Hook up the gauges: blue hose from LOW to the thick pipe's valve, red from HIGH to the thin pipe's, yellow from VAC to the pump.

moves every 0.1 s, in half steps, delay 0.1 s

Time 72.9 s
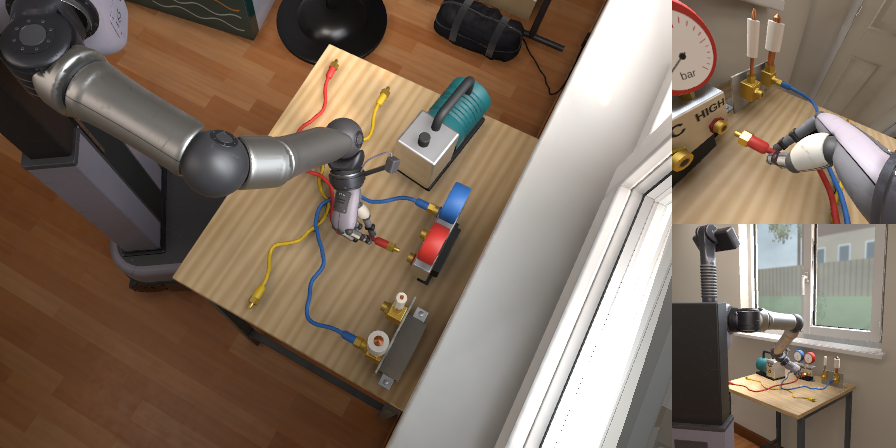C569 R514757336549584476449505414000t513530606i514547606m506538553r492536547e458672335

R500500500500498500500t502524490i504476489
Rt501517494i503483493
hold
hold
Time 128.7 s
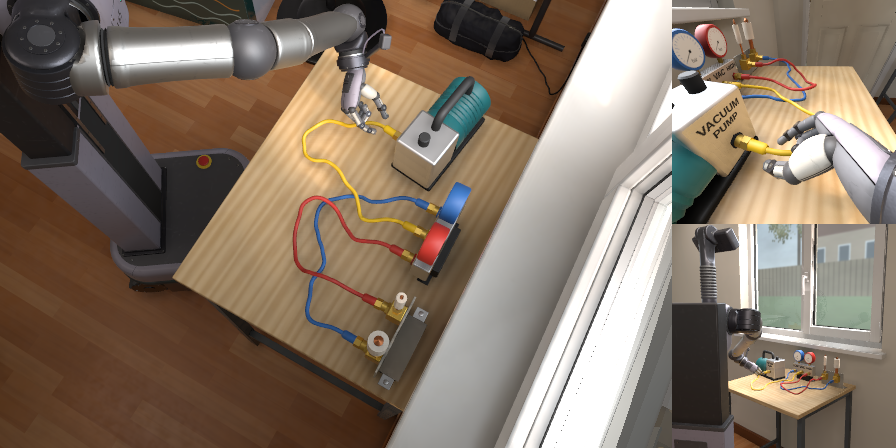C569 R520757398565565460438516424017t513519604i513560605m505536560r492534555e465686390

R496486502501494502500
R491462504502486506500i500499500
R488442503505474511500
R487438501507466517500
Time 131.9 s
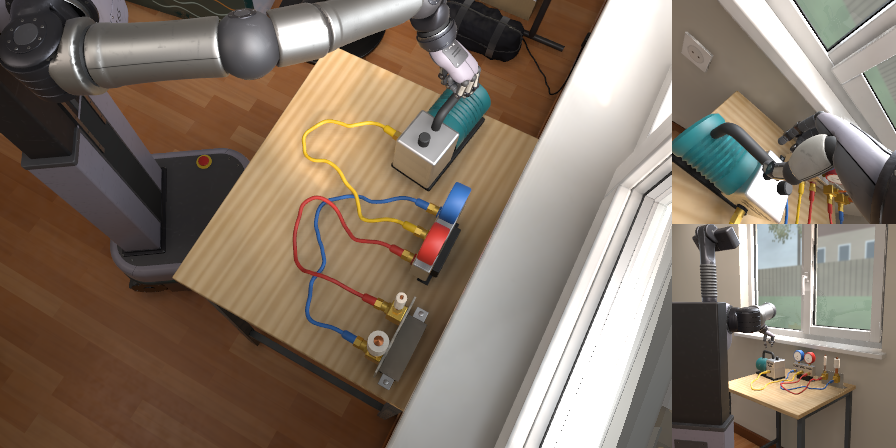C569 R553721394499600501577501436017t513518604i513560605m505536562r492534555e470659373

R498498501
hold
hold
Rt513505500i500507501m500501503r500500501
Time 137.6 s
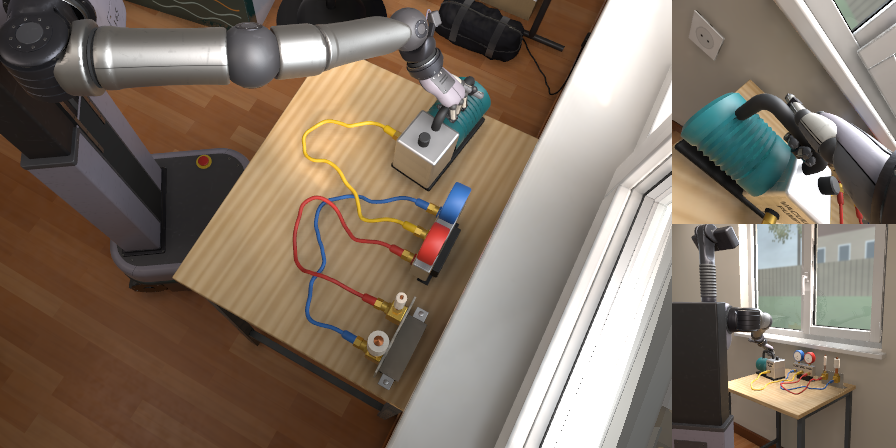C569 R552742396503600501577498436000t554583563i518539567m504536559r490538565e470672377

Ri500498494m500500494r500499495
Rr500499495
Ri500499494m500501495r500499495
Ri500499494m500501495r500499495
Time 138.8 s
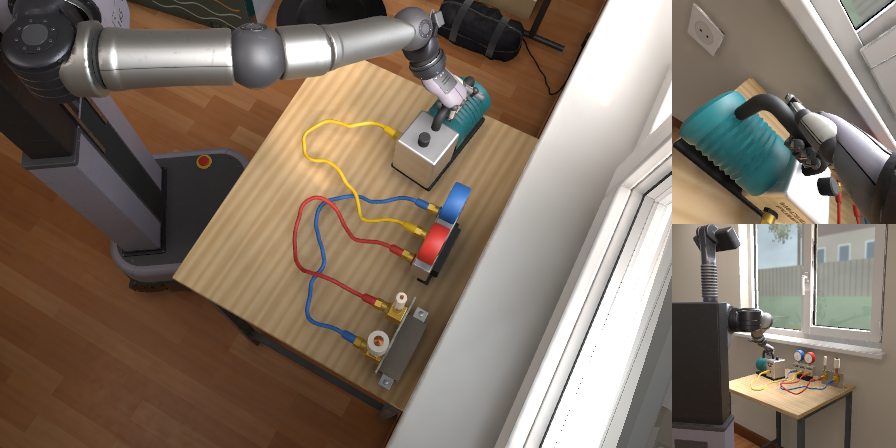C569 R552742396501600501577500436000t554583563i518533559m504534555r490534558e470671377

R440470462483522512500
R432472453483524511500
R434472446484522509500r500499494
R443474448486518508500i500500494
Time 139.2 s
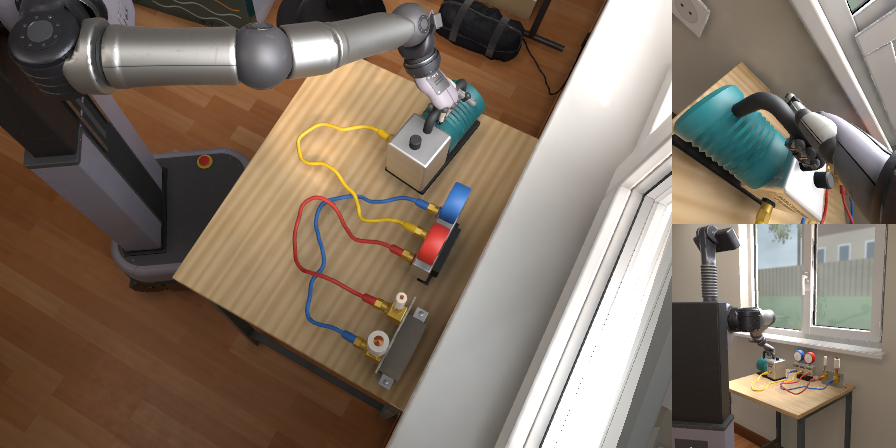C569 R546741393494600497570502428000t555583562i518532557m504534555r490535559e470667373

R452478453486514508500
R460484463488510507500
hold
hold
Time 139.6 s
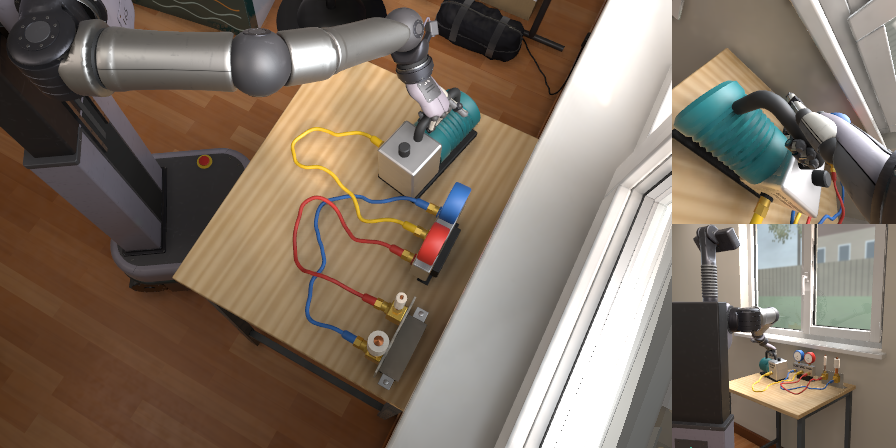C569 R542741388492600496565502424000t554584562i518532556m504534555r490534560e470664369

Rt500497505
hold
hold
Ri501500494
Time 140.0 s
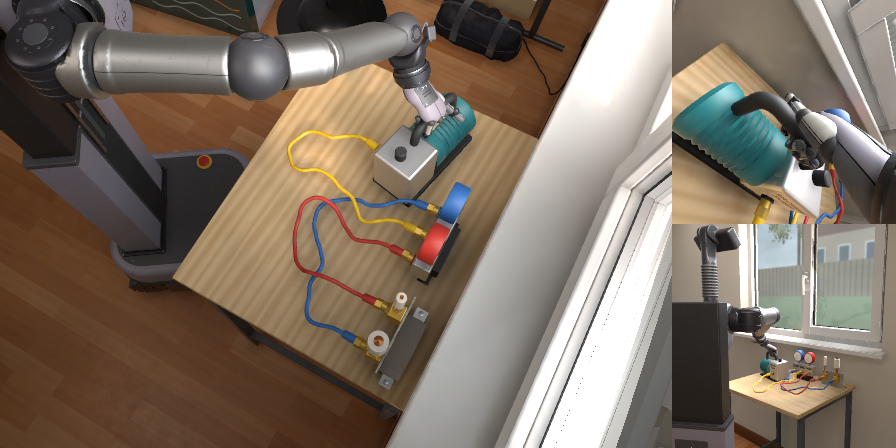C569 R541742386492600496565502424000t555583563i518532556m504534555r490534560e470664368

hold
R480474489489506505500
R472474479489510505500
R463474468489516505500
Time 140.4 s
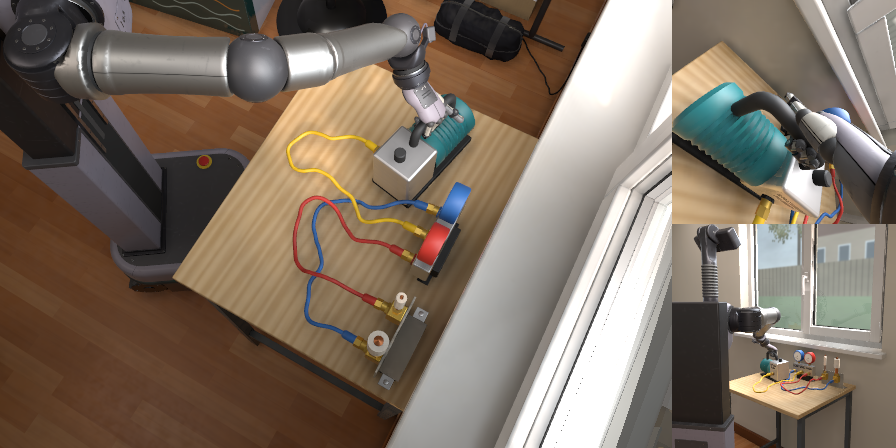C569 R541742386492600496564502423000t555583563i519532556m504534555r490534560e470664367

R455476456489518505500
R449474448489520505500
R453474446491518504500
R461474454491514504500
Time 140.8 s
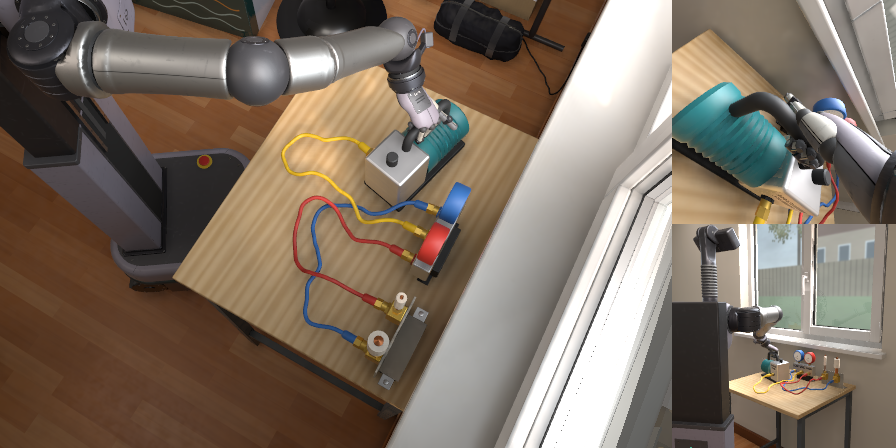C569 R537742383490599496559502419000t555582564i519531556m504534554r490534560e470662364

R470472465491510504500
hold
R481470486
hold
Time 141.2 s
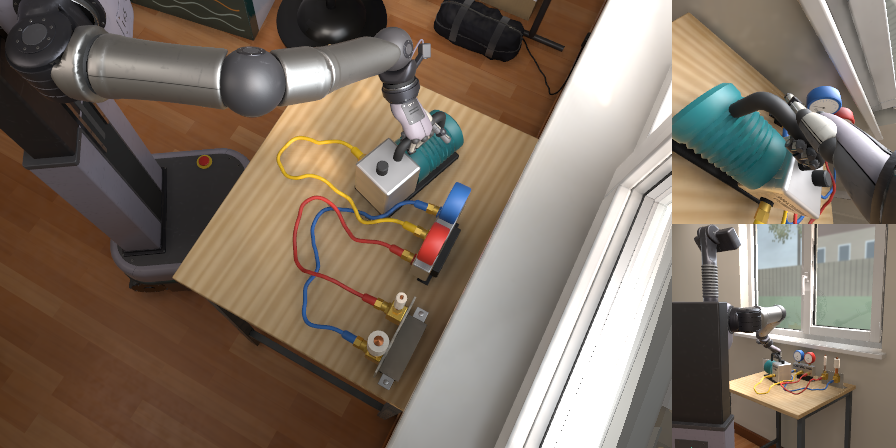C569 R534742378490599497555503416000t555583563i519531556m504533554r490534560e469661360

hold
hold
hold
R495476498494500502500t500498503r500499494
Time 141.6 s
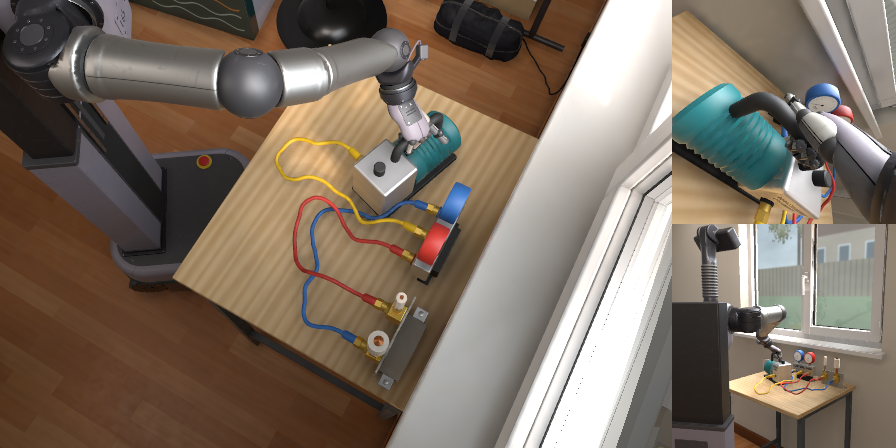C569 R533742378490599497555503416000t555583563i519531555m504533554r490534560e469661359

R496482502498500501500i500502506m500501506r500501503
R496482506499498498500i500515523m500513527r500513519
R492484508498496496500i501532530m500531536r499527526
R492488508498494496500t500498502i501533523m500535530r499528522
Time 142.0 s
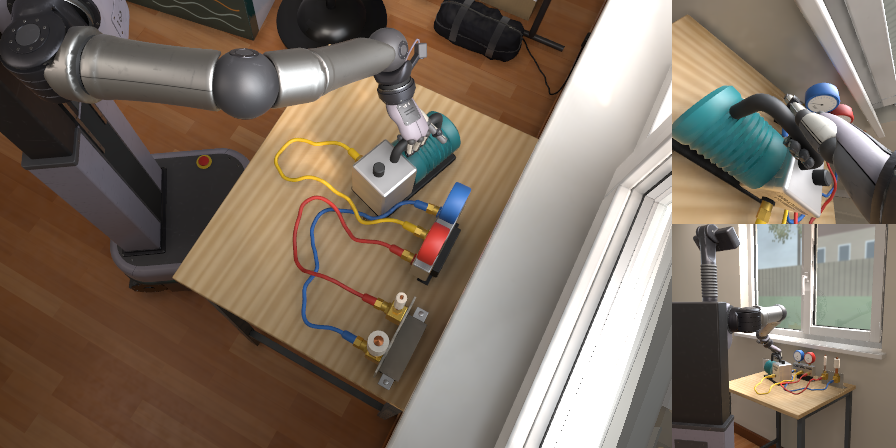C569 R533741378492600499555503416000t554582565i518536570m505537571r490539572e468661359

R495496504498494496500t500498502i501530510m500527514r498525512
R498500501500494496500t500499501i500514503m500515504r499516505
R500502500500494496500i500504501m500506501r500505501
R500500496501492493500i500498501r500499499
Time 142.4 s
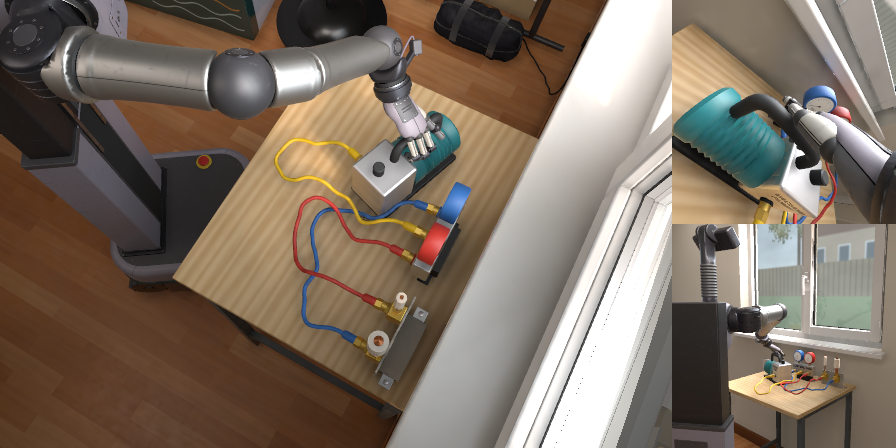C569 R532740379495600498558502418000t554581567i519570588m504570593r489569590e468659358

R503498492501492493500
R508492488501492493500m500499500
R512482486502494495500r500499500
R510466487
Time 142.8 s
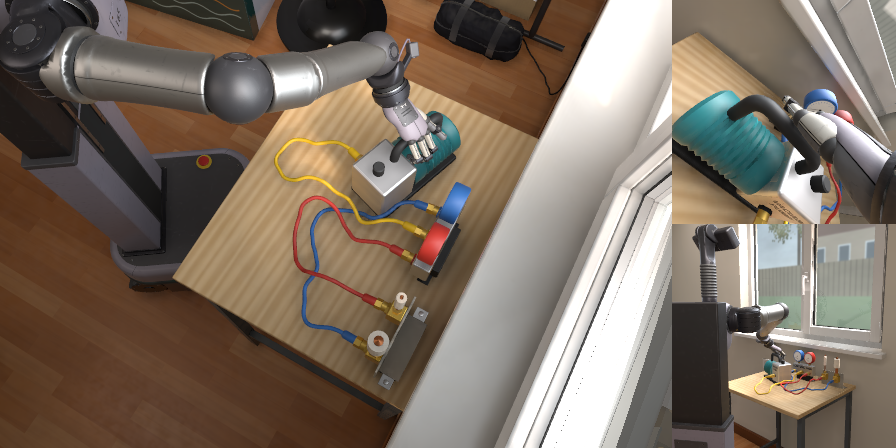C569 R533740377499600499561500421000t554580567i519567588m504571593r489566589e468659355

R507448491501498497500
R501426497e486464478
R497408503e484458477
R491402510
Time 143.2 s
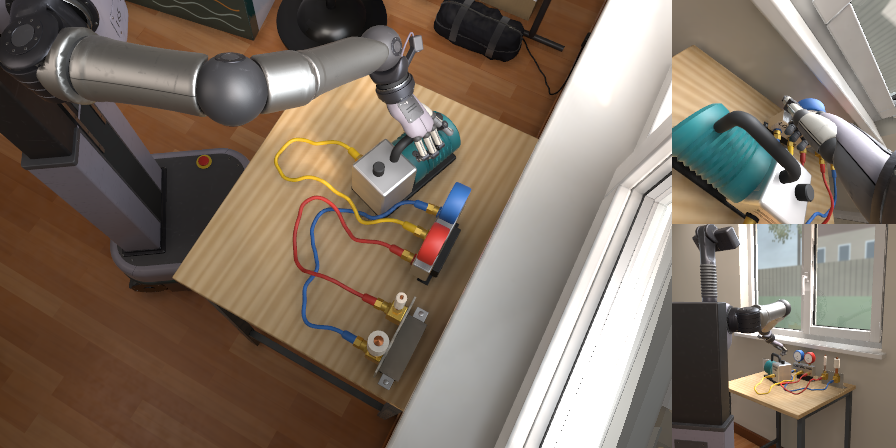C569 R535732376500600500562500422000t554580567i519567588m504570593r489566589e466655352

R485402515501502497500
R463410531506506489500
R438422544513514479500
R409444552518518471500
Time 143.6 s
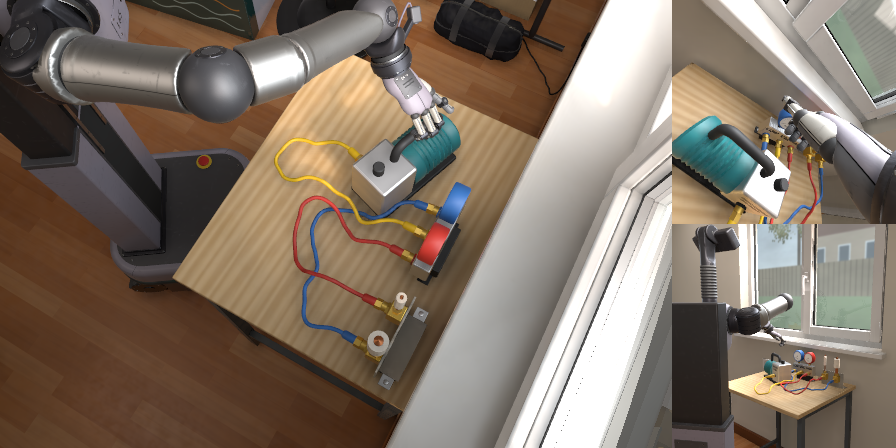C569 R533718378502600501561499421000t554580567i519567588m504570593r489566589e463647349

R392466553519522468500
R380482551521522467500
R380492549521522467500
R383496546520520470500e489492485
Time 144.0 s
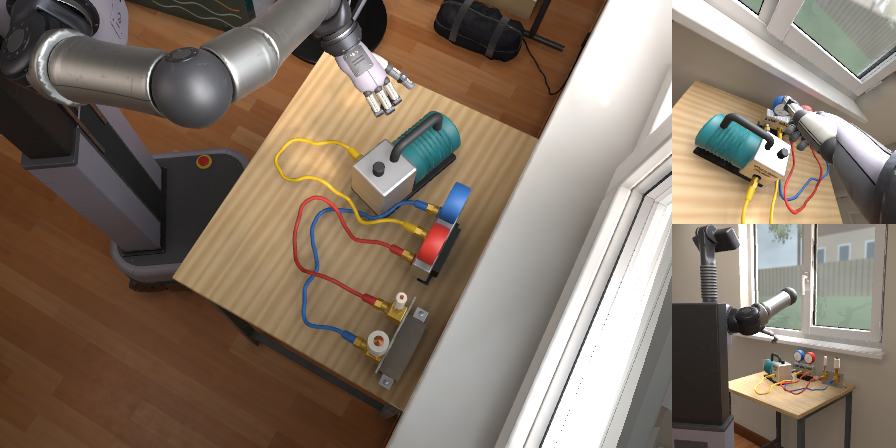C569 R515710387523597511551498414000t554580567i519567588m504570593r489566589e458640343

R395496540519518472500
R427498529512512482500
R463498516507506491500
R488500507
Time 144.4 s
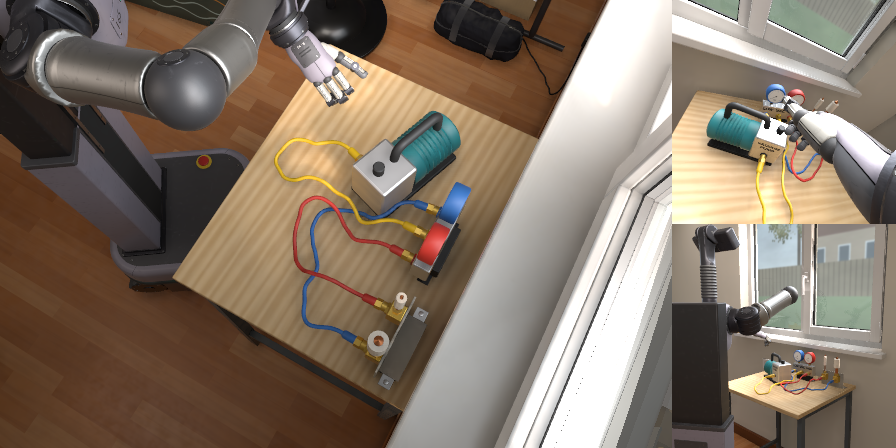C569 R500710393538591517542500409000t554580567i519567588m504570593r489566589e457639342

hold
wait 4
R497500503
hold
hold
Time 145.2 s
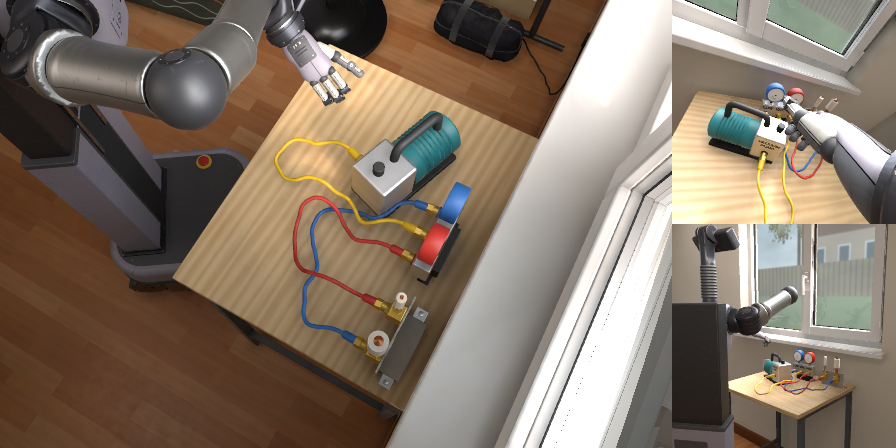C569 R500710394538591518542500409000t554580567i519567588m504570593r489566589e457639342

R499498503
R499498503
hold
hold
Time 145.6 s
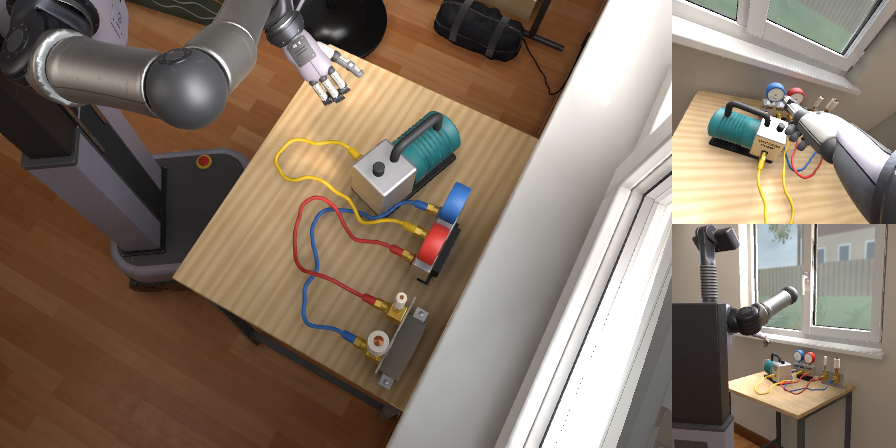C569 R499710394538591518542500409000t554580567i519567588m504570593r489566589e457639342

hold
hold
hold
hold
